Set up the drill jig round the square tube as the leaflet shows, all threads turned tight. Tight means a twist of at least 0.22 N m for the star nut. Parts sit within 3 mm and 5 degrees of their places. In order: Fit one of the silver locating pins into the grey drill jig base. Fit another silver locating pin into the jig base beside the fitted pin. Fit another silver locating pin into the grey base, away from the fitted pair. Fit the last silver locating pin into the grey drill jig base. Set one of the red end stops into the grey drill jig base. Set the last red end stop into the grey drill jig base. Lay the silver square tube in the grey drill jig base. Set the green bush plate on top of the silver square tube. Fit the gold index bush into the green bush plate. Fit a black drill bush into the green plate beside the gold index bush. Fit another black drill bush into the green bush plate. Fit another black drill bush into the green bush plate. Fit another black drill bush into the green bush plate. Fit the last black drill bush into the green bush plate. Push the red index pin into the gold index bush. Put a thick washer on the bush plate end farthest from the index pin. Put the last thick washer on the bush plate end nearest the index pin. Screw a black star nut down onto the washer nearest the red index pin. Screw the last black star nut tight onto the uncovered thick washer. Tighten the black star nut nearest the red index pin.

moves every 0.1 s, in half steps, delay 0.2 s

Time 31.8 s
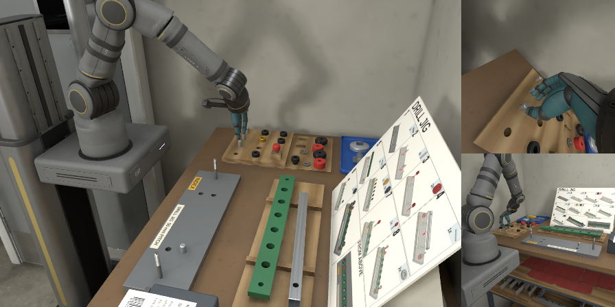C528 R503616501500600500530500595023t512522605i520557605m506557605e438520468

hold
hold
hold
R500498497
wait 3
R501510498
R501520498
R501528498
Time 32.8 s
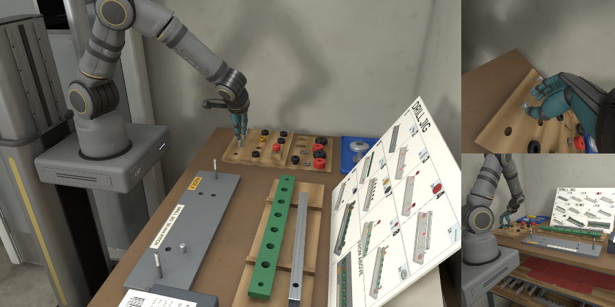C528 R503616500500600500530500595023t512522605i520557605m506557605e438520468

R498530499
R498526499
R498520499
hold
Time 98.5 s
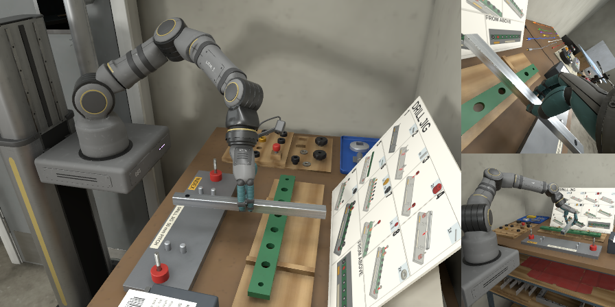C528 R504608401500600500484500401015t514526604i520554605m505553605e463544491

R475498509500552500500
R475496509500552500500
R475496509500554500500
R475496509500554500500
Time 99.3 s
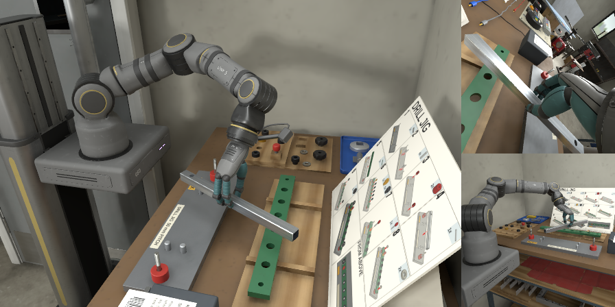C528 R497608404500600500433500426015t514526604i520554605m505553605e468554490

R473498509500552500500
R473498512502552501500
R471498510502552501500
R471498510502554501500
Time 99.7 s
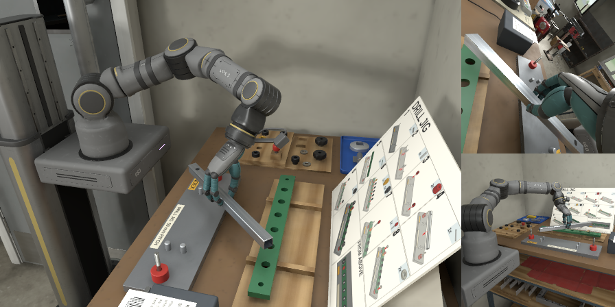C528 R493607405500600500415500447015t514526604i520554605m505553605e469556487

R469498511500554500500
R467498512500552500500e505510478
R467498512500552500500
R464498513500552500500
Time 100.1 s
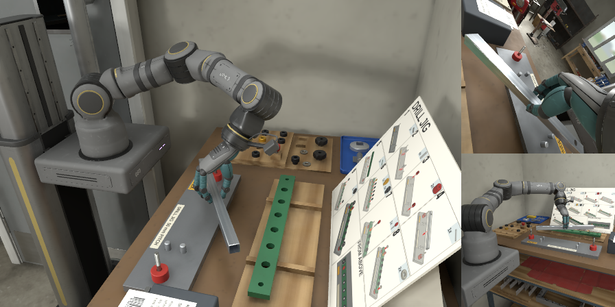C528 R488607407500600500403500474015t514526604i520554605m505553605e470557483

R460500515500552500500
R455502518500552500500
R451508520500550500500
R448516520502544501500
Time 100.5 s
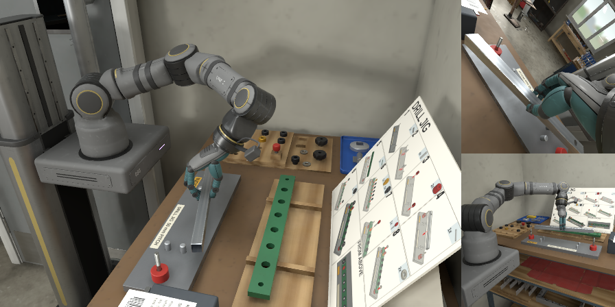C528 R482607409500600500400500502015t514526604i520554605m505553605e470558480

R459530516502532501500
R475538509500520500500
R489538504
R497530500500504500500
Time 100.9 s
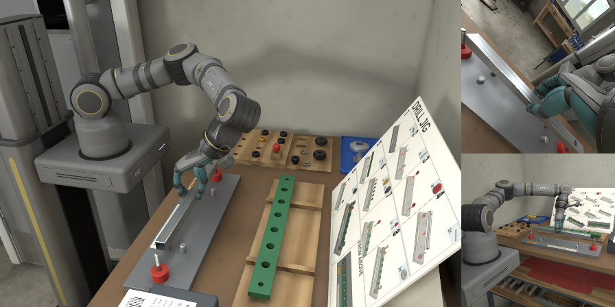C528 R475611413500600500403500524015t514526604i520554605m505553605e470557480

hold
hold
hold
hold
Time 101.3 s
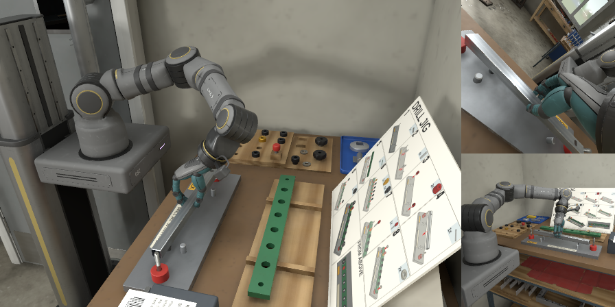C528 R475615413500600500404500527015t514526604i520554605m505553605e470559480

hold
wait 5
R500500500500498500500
R500502500499496502500
R500506500499492502500
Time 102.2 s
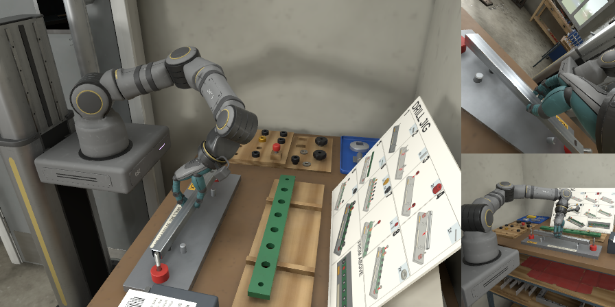C528 R475616413500600500404500527015t514526604i520554605m505553605e470559480

R500508500499490502500
R500508500499490502500
R500506500499492502500
hold
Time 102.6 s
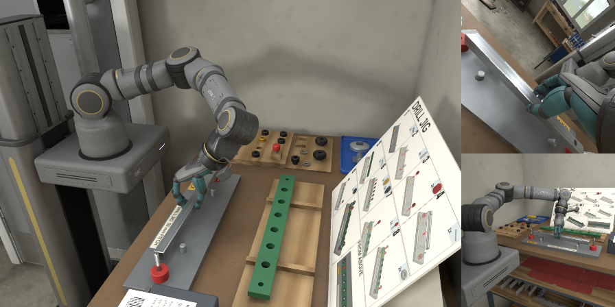C528 R475617413499600499403499523015t514526604i520554605m505553605e471560481

hold
hold
hold
hold
hold
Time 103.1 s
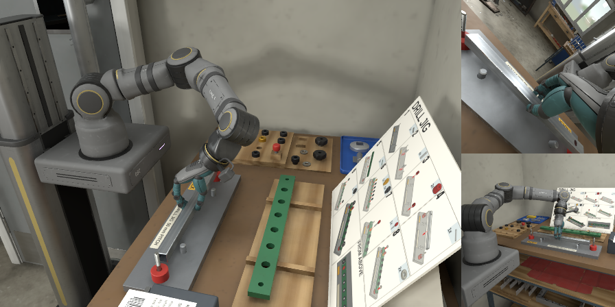C528 R475617413499600499402499520015t514526604i520554605m505553605e471560482

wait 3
R501498498
R500498497498500499500
hold
R500498497500500497500
R501504498
R500508500
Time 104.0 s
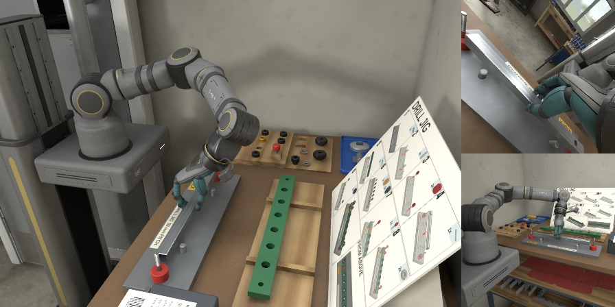C528 R475617413499600498402499520015t514526604i520554605m505553605e471560482

R500514500e503514502
R500514500
R498510499
hold
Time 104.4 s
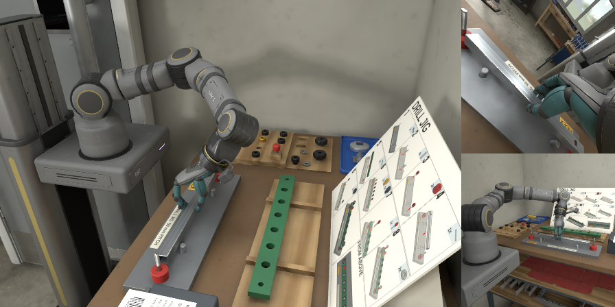C528 R475619413500600499402500520015t514526604i520554605m505553605e471561482

hold
R500500500
hold
hold
hold
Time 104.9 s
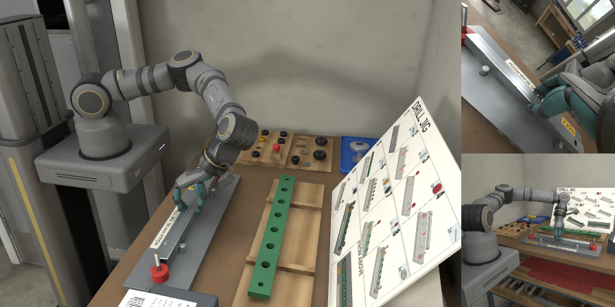C528 R475620413500600499402500520015t514526604i520554605m505553605e471562482

R500506500
R498512499
R498516499
R498514499
hold
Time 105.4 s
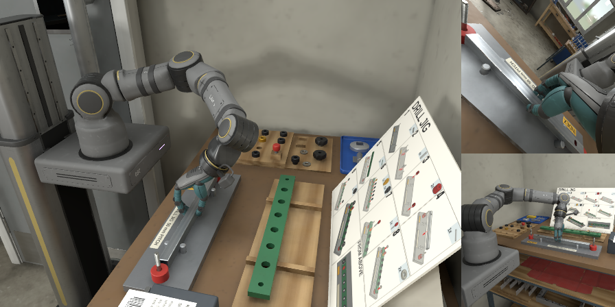C528 R475622413500600499402500520015t514526604i520554605m505553605e471563482

R500504500
hold
hold
hold
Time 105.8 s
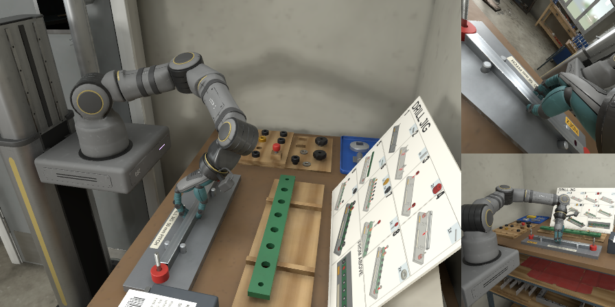C528 R475623413500600498402500520015t514526604i520554605m505553605e471563482

Rt502514495i499492497m500494497
Rt500505499i500497499m500498499
Rt500499500i500501500m500501500
Rt500499500i500501500m500501500
Rt500499500i500502500m500502500
Rt500498500i500502500m500502500
Rt500496500i500504500m500504500
Rm500503500
Rt499497500
Rt499499500
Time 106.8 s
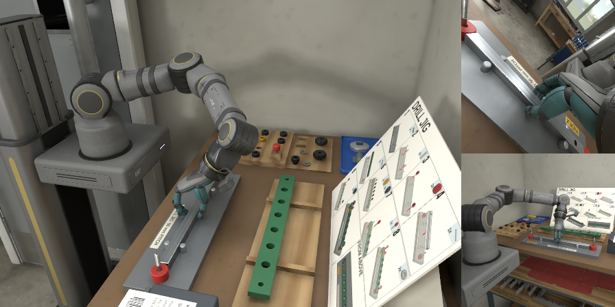C528 R475623413500600499402500520024t514521605i520558605m505557605e471563482

R501498498
R501484498m500501501
R498466499
R498444499
R498430499
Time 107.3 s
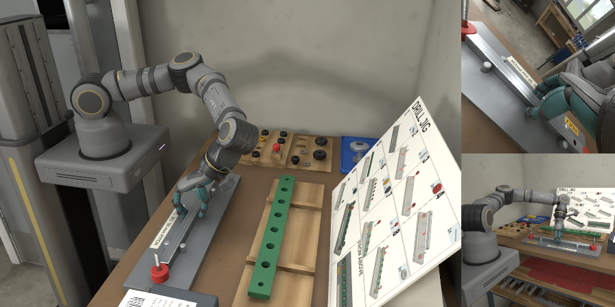C528 R475622413500600499402500520027t513520605i520559605m505559605e471563482

R500428500
R500436500
R500456500
hold
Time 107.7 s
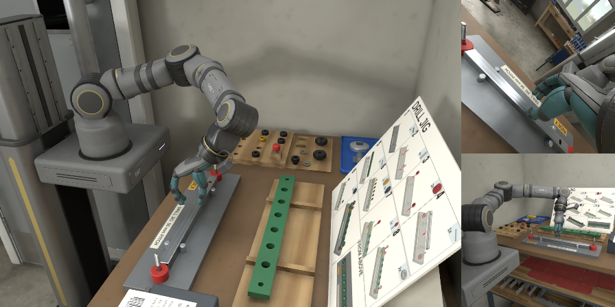C528 R475612413500600498402500520027t513520605i520559605m505559606e470559482

hold
hold
hold
hold
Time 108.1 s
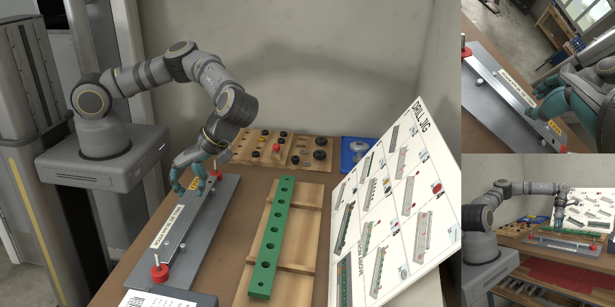C528 R475608413500600499402500520027t513520605i520559605m505559606e470556482

Rt500499500i500501500m500499499
Rt499493501i498509502m499493495
Rt499482501i497519501m499481481
Rt500475500i495524499m500479466
Rt500478498i495520497m500486467
Rt500485497m501496477
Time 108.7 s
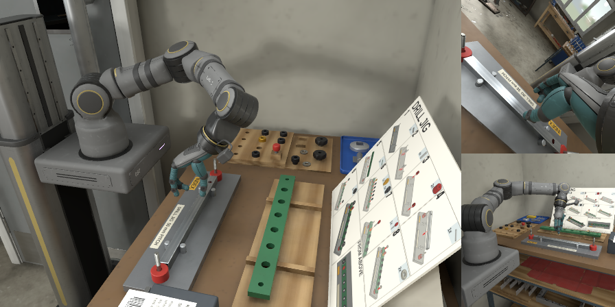C528 R475608413500600499402500520038t512508606i518573607m505545593e470556482

Rt500493498i497505498m501500490
Rm500500496
hold
R508498496500492500500t500510501i500495501m500500499
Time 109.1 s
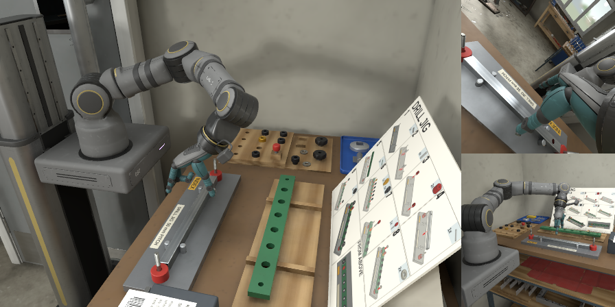C528 R475608413500600499402500520060t513490603i513588604m505537564e470556482

R522498495500480500500t500516501i500489501
R537498491500466500500t500515501i500488501
R549498490500456500500t500512500i500491499
R556498488500452500500t500511500i500491499
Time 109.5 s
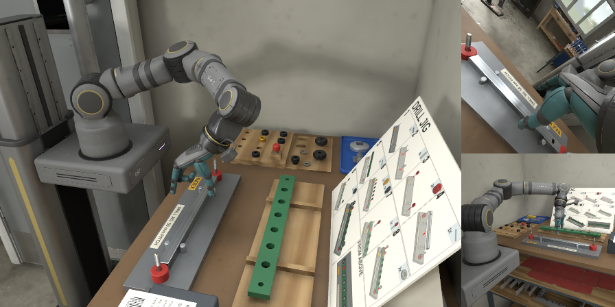C528 R477608412500600499401500515044t513501604i513580606m505537562e470556482

R557498489500450500500t500506500i500489500
R558498487500448500500t500505500i500494500e504510508
R560498489500448500500i500495500
R560498489500448500500t500506499i500494499m500500499
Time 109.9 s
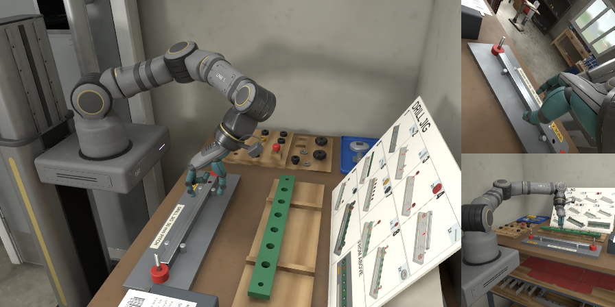C528 R485607411500600499401500489027t513512605i513567605m505537562e470557483

R560498489500448500500t500499500i500498500m500500501
R558498487500446500500t500505499i500494499m500500499
R558498487500446500500t500499500i500502500m500500501
R558500487500448500500
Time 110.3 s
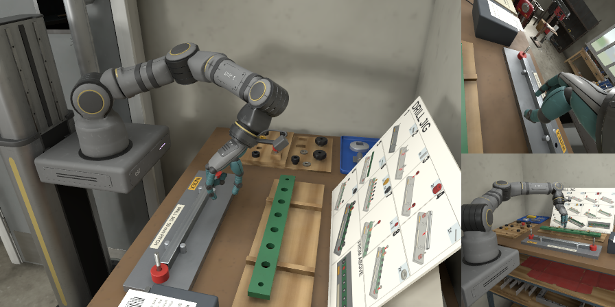C528 R494607409500600499408500462022t513515604i513563605m505537562e470558484

R560500489501448498500i500503501
R558500487500448500500
R558500487500448500500
R558502487500448500500
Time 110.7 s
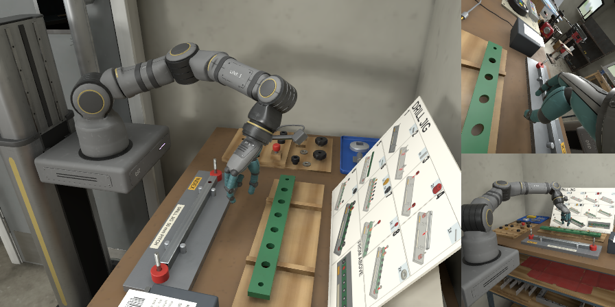C528 R504607407500600500422500437023t513515604i513564605m505537563e470558484

R559504490500448500500
R557506489500448500500
R557510489500448500500
R547520489500450500500
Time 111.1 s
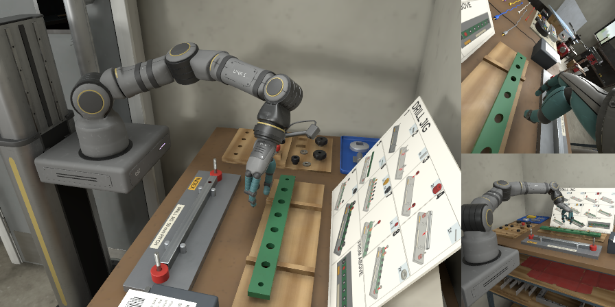C528 R513608405500600500443500418023t513515604i513564606m505537563e470558484

R533534493500454500500e501506511
R518542496500464500500e502510517
R508540499
R504530498
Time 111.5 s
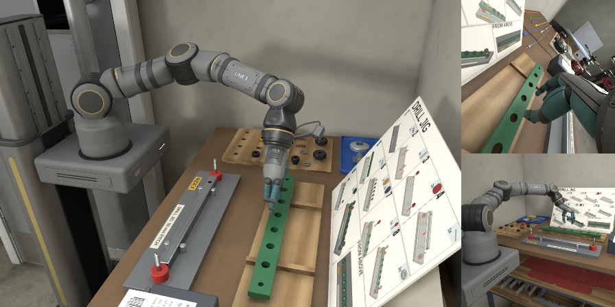C528 R520611404499600500467500406023t513515604i513564606m505537563e470558484

hold
hold
hold
hold
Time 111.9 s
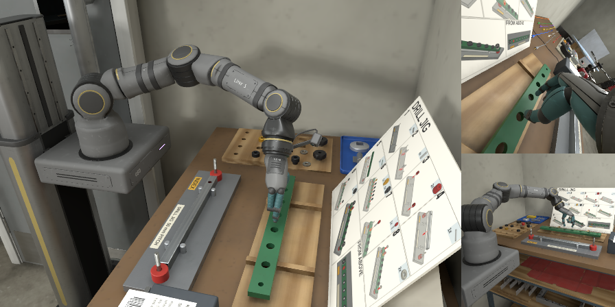C528 R521616404500600500473500404023t513515604i513564606m505537563e470560485

hold
R497512500
R497522500
R497532500
R497534500
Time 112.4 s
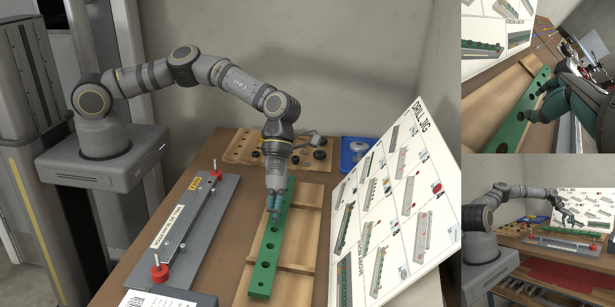C528 R521617404500600500473500404023t513515604i513564606m505537563e470560485

R498530499
R498524499
hold
hold
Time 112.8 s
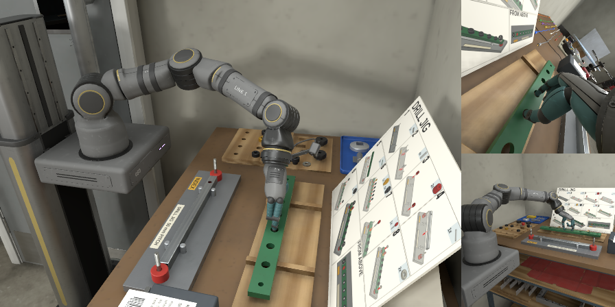C528 R520622404500600500473500404023t513515604i513564606m505537563e471562486

hold
hold
Rt500503501i500497500
Rt500505501i500495500
Rt500505500i500494500
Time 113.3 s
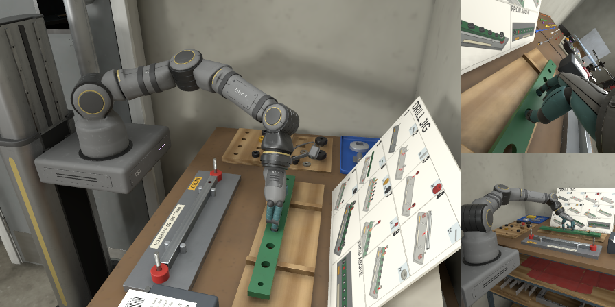C528 R520623404500600500473500404023t513515604i513564606m505537563e471563486

Rt500503500i500494500
Rt501511498i501490498m500500499
Rt502521494i503480494m500500497
Rt503529489i504473489
Rm500500497
Rt502529489i503472489m500500497
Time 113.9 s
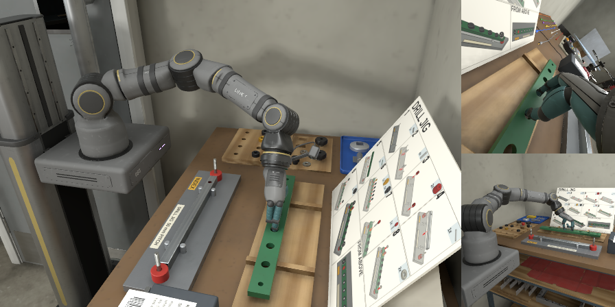C528 R520624404500600500473500404016t513519605i513559606m505537561e471563486

R500490500
R501484498i502472489m500500497
R501478498
R501476498
R498476499t502529489m500500498
